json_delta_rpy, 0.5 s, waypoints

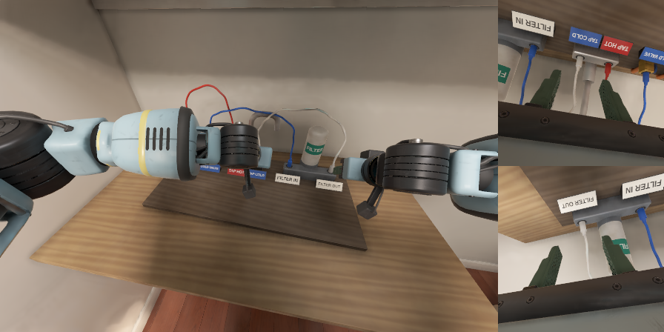R 509 -300 166, 69 -17 -70, 24 97 0, 60. L 579 -37 165, 69 -18 -70, 25 97 0, 57. Base. Head -3 41. Camera 191 -4 483, 75 -4 -66, -5 -100 0

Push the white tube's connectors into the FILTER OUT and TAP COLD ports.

{"right": {"position": {"x": 1.2, "y": 0.2, "z": -0.3}, "rotation": {"roll": 0.0, "pitch": 0.1, "yaw": 0.0}}, "left": {"position": {"x": 1.0, "y": -0.1, "z": 0.0}, "rotation": {"roll": 0.0, "pitch": 0.1, "yaw": 0.0}, "grip": 0.55}}
